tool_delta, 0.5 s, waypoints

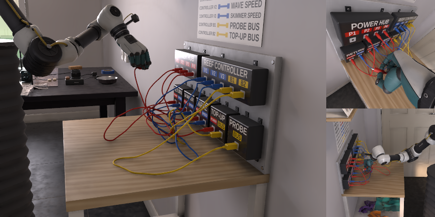R -78 181 1216, 14 97 20, 72 3 -69, 1, tips 17 35 106, 19 56 107, 6 45 62, -11 42 56, -22 41 51. Base. Camera 373, 0 26 97, 100 -1 0

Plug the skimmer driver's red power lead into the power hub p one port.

R554523488476524552499t502515491i502486492m500500500r500500500l501499501 B500500500
